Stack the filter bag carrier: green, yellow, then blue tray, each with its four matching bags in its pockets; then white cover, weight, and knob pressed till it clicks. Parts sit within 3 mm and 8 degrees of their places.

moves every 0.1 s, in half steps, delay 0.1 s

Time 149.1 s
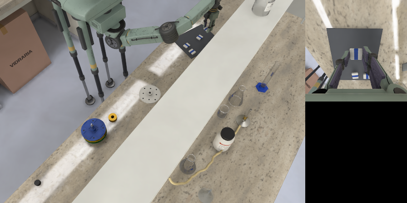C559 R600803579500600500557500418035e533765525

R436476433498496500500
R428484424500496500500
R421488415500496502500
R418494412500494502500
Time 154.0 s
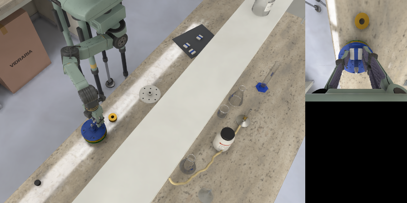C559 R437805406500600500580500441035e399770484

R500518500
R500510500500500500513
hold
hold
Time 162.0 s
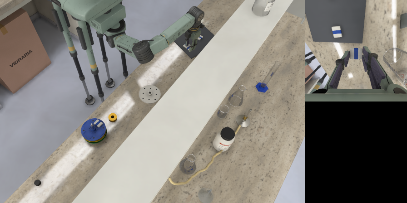C559 R567801534500600500558500419035e495757482

R425488419500522502500
R425494415500524502500
R425498417500524502500
R425500415500524502500
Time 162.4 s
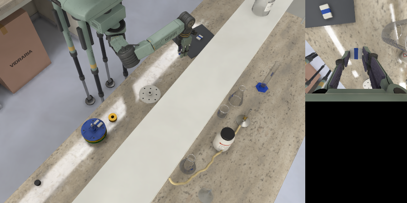C559 R552798518501600500546500411035e476757473

R425500415498524500500
R425500415498524500500
R423500415500524502500
R425502415500524502500
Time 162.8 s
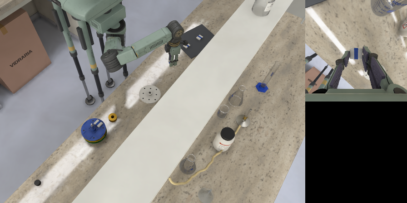C559 R536798500501600500530499405035e454760469

R422500413500524502500
R423500415498524500500
R423500415498524502500
R425500415500524502500
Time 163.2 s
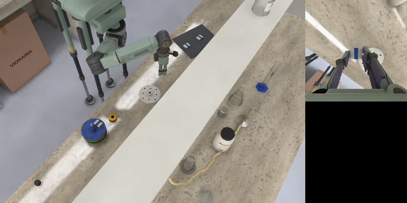C559 R520798483501600500513500401035e435764469

R425500415500524502500e425504525
R422500413500524500500e425490535
R422498413498524500500e433492533
R422500413498524500500
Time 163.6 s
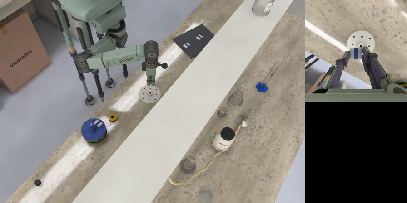C559 R505798466500600501496501400035e420766473

R423502415498524500500
R425500417500524500500
R425500415500524502500
R425500415498524502500e473478528
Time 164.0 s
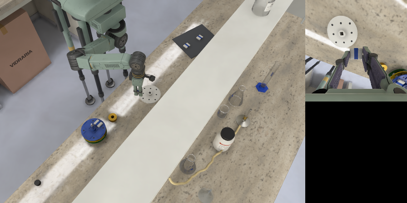C559 R487798446501600501477501403035e408768478

R425500415498524502500e477476527
R425498417498524500500e485486517
R425500417498524500500
R425500415498524500500
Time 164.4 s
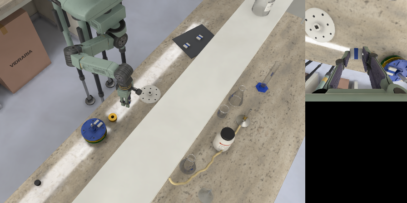C559 R473798431500600501463501407035e405765482

R425500417498524500500
R425502415498522500500
R427504416498518502500
R427504414498514502500
